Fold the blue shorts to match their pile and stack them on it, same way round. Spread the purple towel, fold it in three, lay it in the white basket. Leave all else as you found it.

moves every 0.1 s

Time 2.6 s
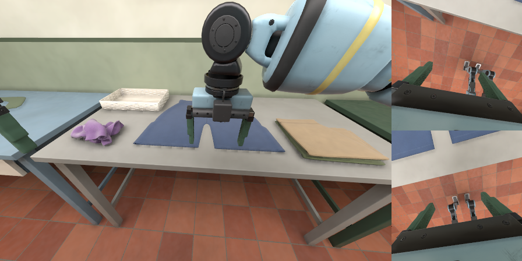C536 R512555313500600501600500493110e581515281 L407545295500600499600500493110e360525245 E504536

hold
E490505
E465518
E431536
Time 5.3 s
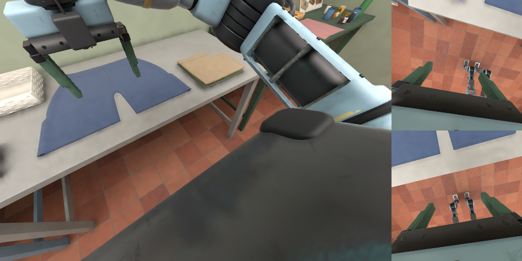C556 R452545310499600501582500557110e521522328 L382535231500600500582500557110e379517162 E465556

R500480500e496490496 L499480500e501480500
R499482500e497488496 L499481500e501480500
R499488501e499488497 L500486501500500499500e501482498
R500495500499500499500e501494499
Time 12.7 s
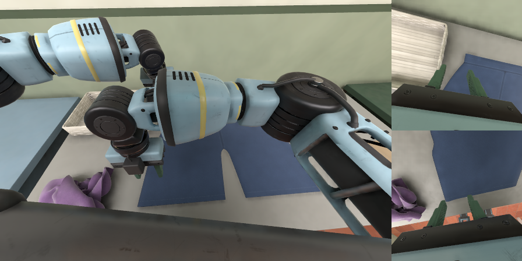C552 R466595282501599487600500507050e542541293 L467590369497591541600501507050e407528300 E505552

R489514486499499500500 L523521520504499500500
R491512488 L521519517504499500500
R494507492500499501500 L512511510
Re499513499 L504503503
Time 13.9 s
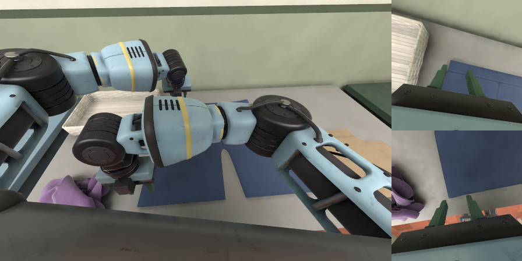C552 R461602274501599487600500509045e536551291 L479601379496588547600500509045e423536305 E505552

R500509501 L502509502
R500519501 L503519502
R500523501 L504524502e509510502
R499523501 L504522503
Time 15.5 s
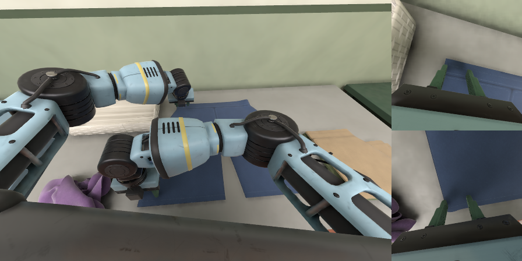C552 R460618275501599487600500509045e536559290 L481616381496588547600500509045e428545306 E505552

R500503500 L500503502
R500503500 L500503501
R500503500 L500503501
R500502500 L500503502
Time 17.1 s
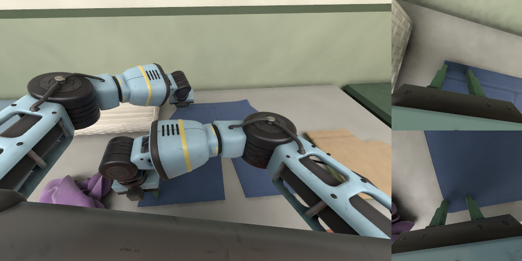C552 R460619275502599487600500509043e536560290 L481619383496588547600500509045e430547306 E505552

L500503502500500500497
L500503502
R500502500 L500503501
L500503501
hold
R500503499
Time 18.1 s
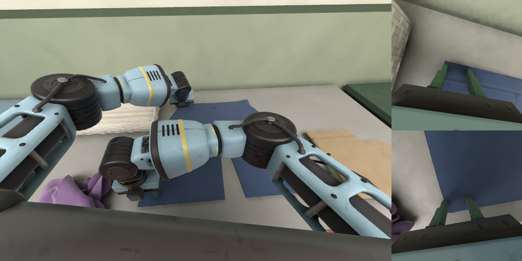C552 R460619275501599487600500509043e536560290 L481620383496588547600500509044e431548306 E505552

hold
hold
R500503500499500500492 L499503501499500500494
hold
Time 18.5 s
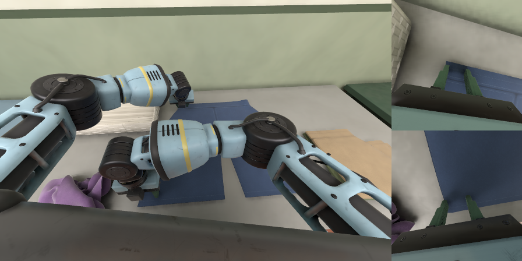C552 R460619275502599487600499509036e536560290 L481620383496588547600500508036e431548306 E505552

hold
R499502499
R499502499499500501495 L499504501500500500494
hold
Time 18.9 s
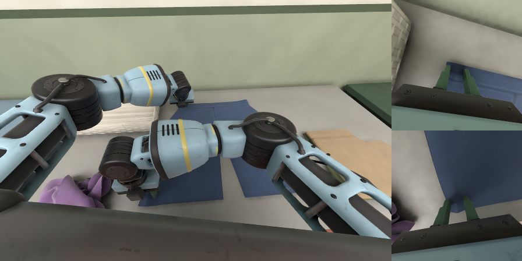C552 R460619275502599486600500509031e536560290 L481620384496588547600500508030e431548306 E505552

R500503500500500500492 L499504501500499500493
hold
R500503500500500500495 L499504500500500500494
hold
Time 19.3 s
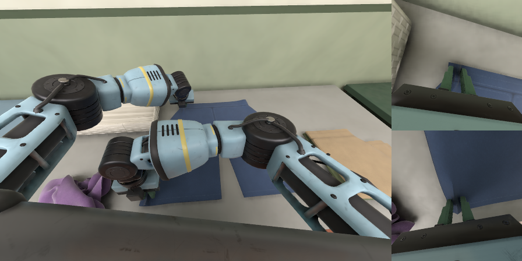C552 R460619275502599487600499509019e536560290 L481620384496588547600500509018e431548306 E505552

R500502500499500501492 L499504501500500500493
hold
R500503500499500500494 L500504501500500500494
R500503500500500500494 L500504501500500500494
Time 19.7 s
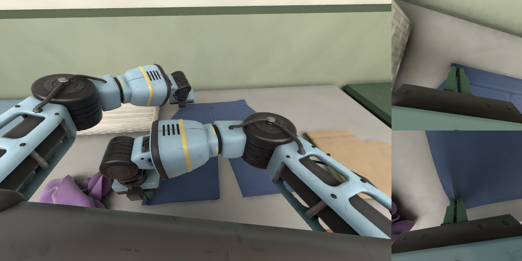C552 R460619275501599486600500509003e536560290 L481620384496588547600500509006e431548306 E505552

hold
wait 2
L499504500
hold
L499504501499500500490
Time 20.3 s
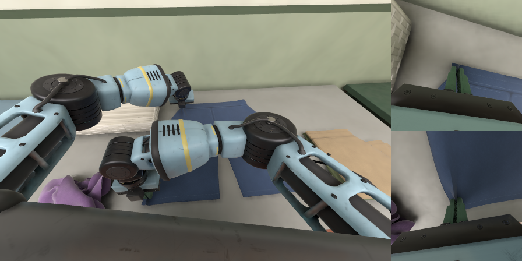C552 R460619275501599487600500509003e536560290 L481620383496588547600500509006e431548306 E505552

hold
hold
hold
hold
hold
hold
hold
hold
hold
hold
R501504500
R501503500
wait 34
R504495500499500499500 L501498501
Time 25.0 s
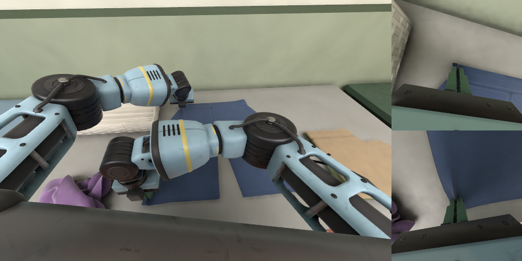C552 R460619275501599487600501509003e536560290 L481620384496588547600500509004e431548306 E505552

R508486501 L503492501
R511478501498501499495 L505486501
R513475500 L506484501
R515476501499500500500 L507484501501499500500
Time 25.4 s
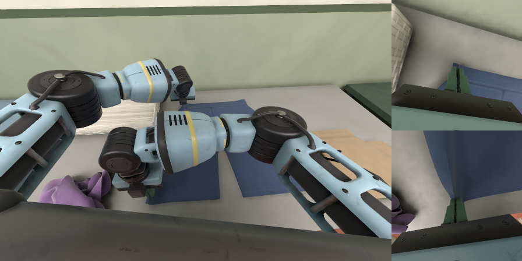C552 R464611275502599485600499508002e540557291 L483615384496589546600500509004e432546306 E505552

R518478501498500500500 L507486500
R521479502498500501500 L507487500500499501500
R524479503498501502500e528489506 L508487501500499502500
R526480503498501503500 L508488501500499502500
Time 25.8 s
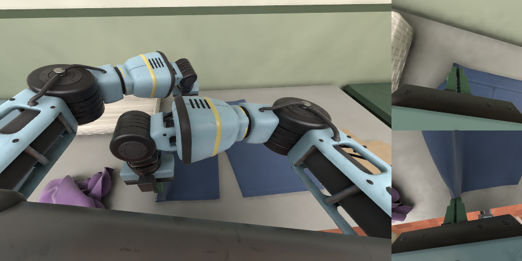C552 R473601275500598483600502508002e550553294 L487609384494588547599502510004e435543306 E505552

R527481503498501505500 L507489500500498503500
R529482502498501506500 L507490500499498504500
R531484503498501507500 L507490500499498504500
R531486503497501508500 L506492500500497505500
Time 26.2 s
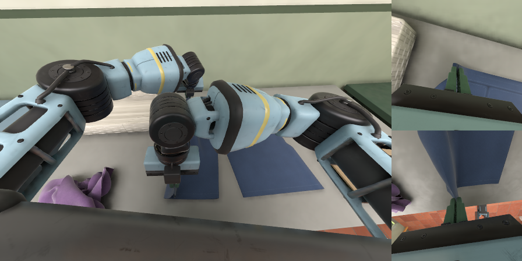C552 R486593277490598481599511506002e567552295 L490604384488588546599507513004e441541306 E505552

R531489503497502508500 L505494500500497506500
R531491503498502508500 L506496500500497505500
R529493503498501508500 L505496500500497505500
R526495503499501508500 L504498500499497505500
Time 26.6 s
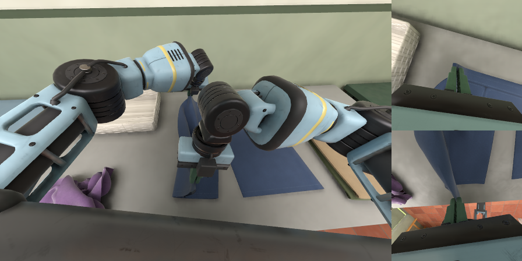C552 R499589278478595478597524503002e587555290 L492602384479587545598514517004e449541305 E505552

R523497503499502507500 L503499500499498504500
R514499502 L502500500500499503500
hold
hold
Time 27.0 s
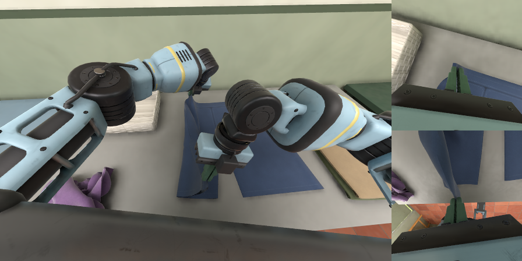C552 R506588279471593477595530502002e596557286 L493602384475586544596519518004e454542304 E505552

L499500500
hold
hold
hold
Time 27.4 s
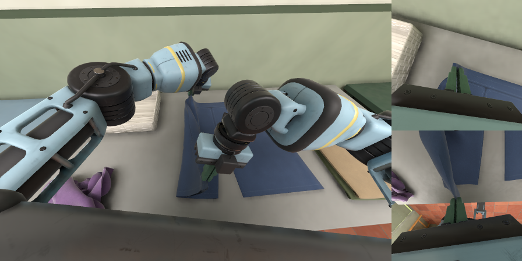C552 R506588279472593477596529502002e596557286 L493602384475586544596519518004e454542304 E505552

hold
hold
hold
hold
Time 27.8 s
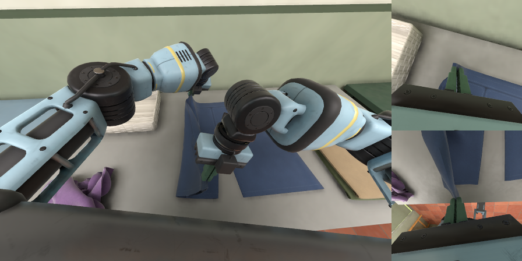C552 R506588279472593477596529502002e596557286 L493602384475586544597519518004e454542304 E505552

hold
hold
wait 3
B500497500
B501491500
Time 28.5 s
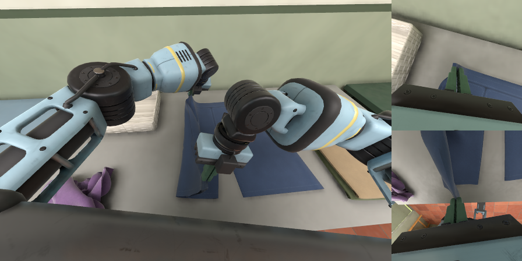C552 R506588279472593477596529502002e596557286 L493602384475586544597518518004e455542304 E505552

B503485500
B504480500
B505476500
B505472500
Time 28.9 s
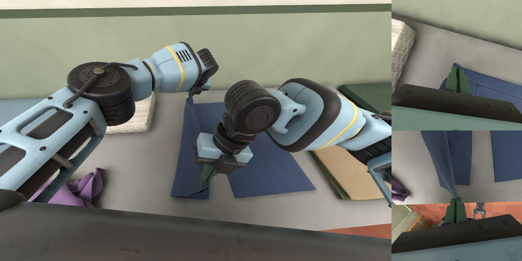C552 R506588279472593477596529502002e597557286 L493602384475586544597519518004e456542304 E505552

B506469500
B506466500
B506465500
B507465499
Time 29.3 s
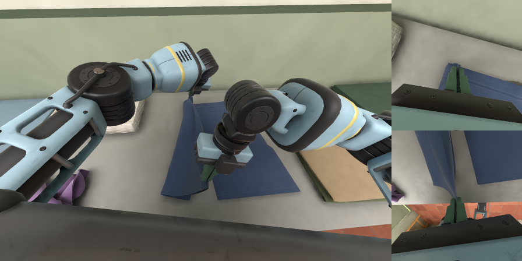C552 R506588279472593477596529502002e595557286 L493602384475586544597519518004e454542304 E505552

B507465499
B506466500
B506468500
B506471500
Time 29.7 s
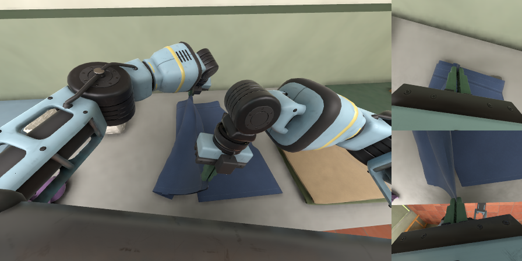C552 R505588279472593477596529502002e595557286 L493602384475586544596519518004e454542304 E505552

B505474500
B504479500
B503484500
B502489500
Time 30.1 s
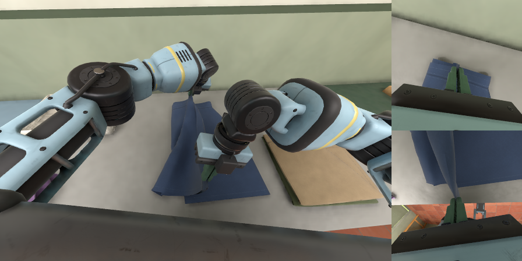C552 R505588279472593477596530502002e596557286 L493602384475586544596519518004e455542304 E505552

hold
hold
hold
hold
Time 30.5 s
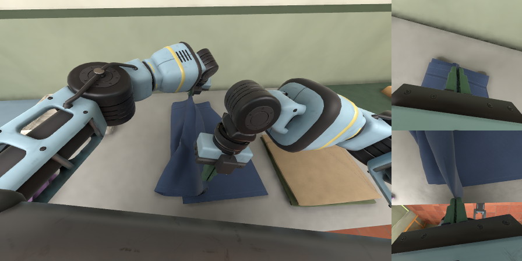C552 R506588279472593477596529502002e596557286 L493602384475586544597519519004e455542304 E505552

hold
hold
hold
hold
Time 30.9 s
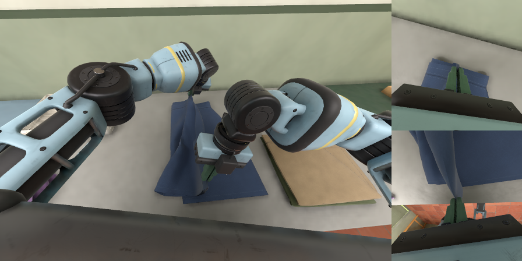C552 R506588279472593477596529502002e596557286 L493602384475586544597519518004e454542304 E505552

hold
hold
hold
hold
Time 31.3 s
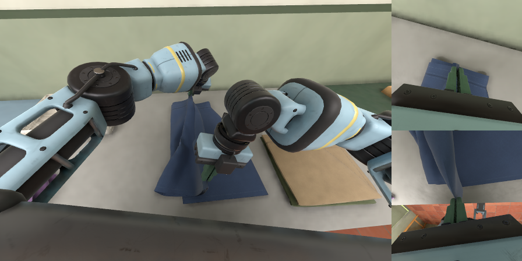C552 R506588279472593477596529502002e596557286 L493602384475586544597519518004e454542304 E505552

hold
hold
hold
hold
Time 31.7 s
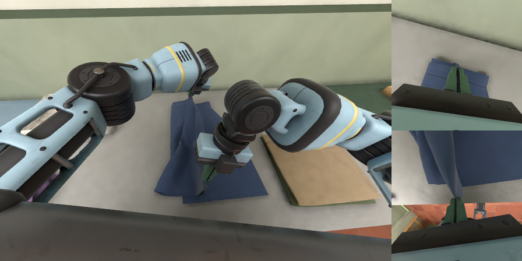C552 R506588279472593477596529502002e596557286 L493602384475586544597519518004e454542304 E505552

hold
hold
hold
hold
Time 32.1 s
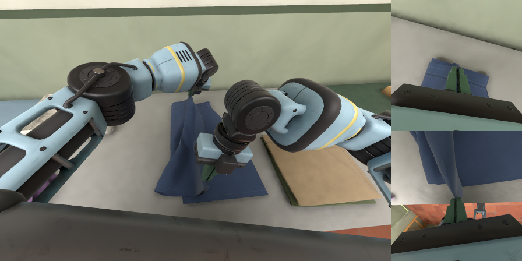C552 R506588279472593477596529502002e596557286 L493602384475586544597519518004e454542304 E505552

R499500500 L498500500
R497500499 L496500500 B500498499
R495500499 L494500499 B501496499
R494500499 L492500499500499500500 B502495498
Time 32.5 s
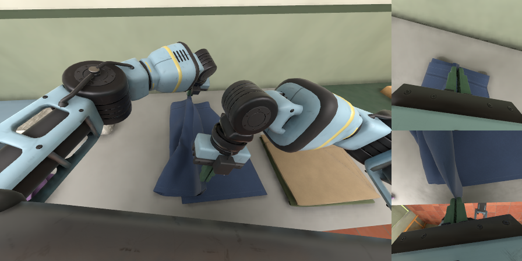C552 R504588278472593477596529502002e595557287 L492602384475586544597519518004e452542304 E505552

R492500500500499500500 L489500499 B502493497
R489500499 L487500498 B502491497
R488499498 L485499498500499500500 B503490497
R487499498500499501500 L484500498 B503489496
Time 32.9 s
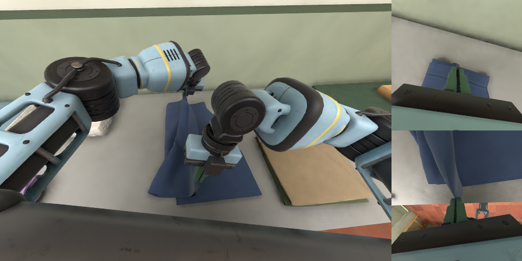C552 R499588278472593477596529503002e589556289 L485601383475586544596518520004e444540305 E505552

R485500498 L482501498500499500500 B503488495
R483500497 L480500497 B503487495
R482500497500499500500 L479499496500499500500 B504486495
R482500497 L477499496500498500500e478493500 B504485494
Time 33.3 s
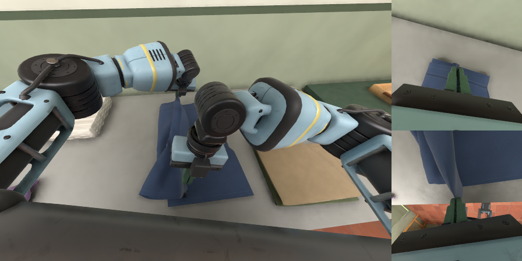C552 R493588277472593477596529504002e583557291 L477602382474586544596518521004e436539306 E505552

R482500497500499500500 L477500497 B504485494
R481500497500499501500 L477500496 B504484494
R480500497500499501500 L476500496500499500500 B504484494
R481500496500499500500 L476500496500498500500 B504484494
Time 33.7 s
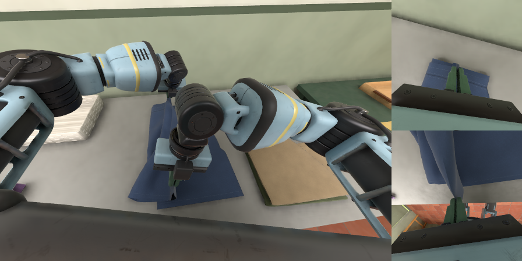C552 R483588275473593476595530506002e573556293 L466602380473586543596518523004e424537305 E505552

R482499496500499500500 L477500496 B505485494
R482499496500499500500 L477500496500498501500 B505485495
R482500497500499500500 L478500497e483495496 B504485495
R483500497500499500500 L479500496 B503486495
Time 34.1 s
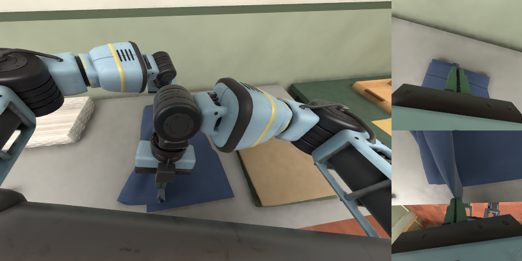C552 R475588274474593475595529507002e564556294 L456602378472586543595519525004e416536303 E505552

R485500496500499501500 L481499495499499500500 B503487495
R485500497500499501500 L482500496 B503488495
R486500497500499500500 L484500498500499500500 B503489496
R488500498500499500500 L486500498 B503490496
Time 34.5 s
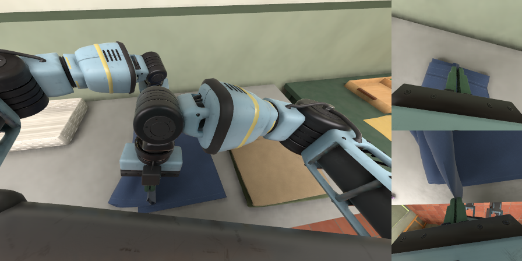C552 R469588272474593475595529509002e558555294 L448602376471586542595519526004e409535302 E505552

R490500498 L488499497500499500500 B502492497
R492500498 L490500498 B502494497
R494500498 L492500498 B502495498
R496500499 L494500499500499500500 B501496499
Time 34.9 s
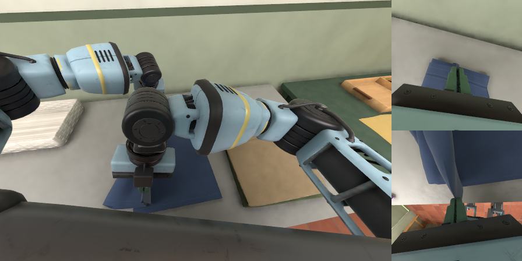C552 R466588272474593475595529509002e555555294 L444602375471586542595519526004e406535301 E505552

R498500500 L497500500
hold
hold
R499500500
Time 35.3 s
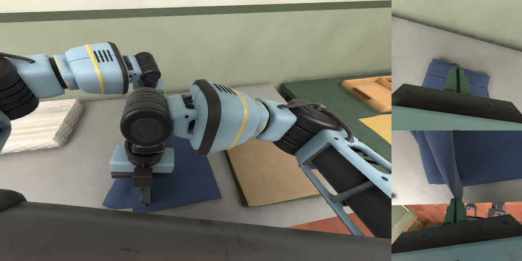C552 R466588272474593475595529509002e555555294 L444602375471586542594519527004e406535301 E505552

hold
hold
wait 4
R508501501500500502500 L502500500500499502500
R516502503500501504500 L505501501499498504500
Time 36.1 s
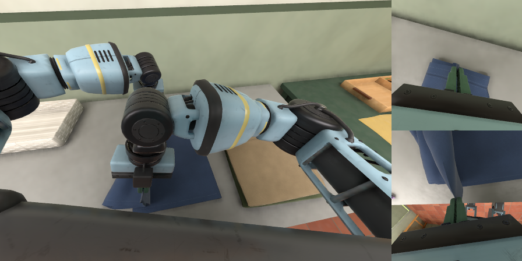C552 R467589272473593475595530509002e557556294 L444602375470586541594520527004e407535301 E505552

R522504503500501505500 L507502501499497505500
R524505503499501506500 L508502501499497505500
R524507504499501506500 L506503501499496506500
R525508504500501507500 L507504501498496507500
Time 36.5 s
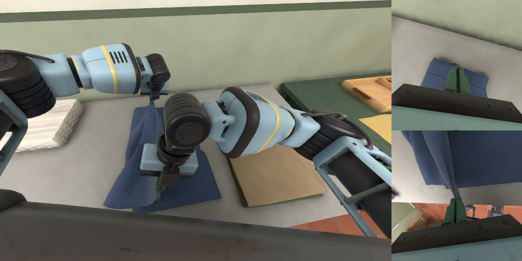C552 R477591273464590475592539508002e571561293 L447603376461584538591527531004e414536303 E505552

R526510504500501507500 L508505501498497507500
R526512504500501507500 L509506501498496507500
R525513504500501507500 L508507501498496507500
R525514504500501508500 L508507501498496508500
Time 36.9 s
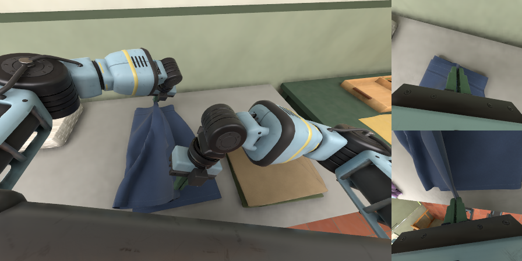C552 R488596275454586476587548506002e588568286 L451605376451581533586538535004e425539305 E505552

R524515504500501508500 L507508501498496508500
R522516503500501507500 L507509501498496507500
R520518503500501507500 L506510501498497507500
R519520502500501507500 L506510500498497507500
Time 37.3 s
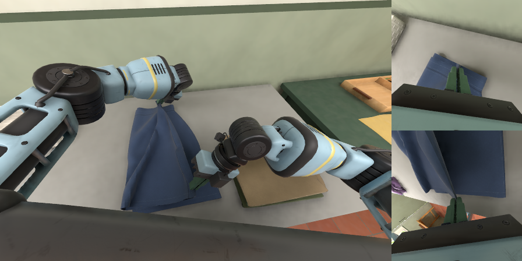C552 R498603277444580477581558505002e602575276 L454609377441576528579548538004e437544306 E505552

R517520502500501506500e525509477 L506511500498497507500
R515519502500501505500 L505510500498497506500
R512518502500501505500 L504510501498497505500
R510516501500501504500 L503508501498498504500
